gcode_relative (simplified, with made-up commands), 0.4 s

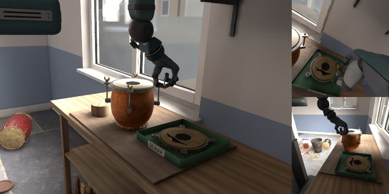R 518 -4 1042, 3 12 -99, 98 -22 0, 2, tips 18 34 106, 18 57 109, 6 44 63. Camera -34 -671 1274, 55 78 -30, 82 -57 4

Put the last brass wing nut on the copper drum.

G91 G1 X61.1 Y74.7 Z-3.9 A0.1 B0.3 C8.4 S0.0
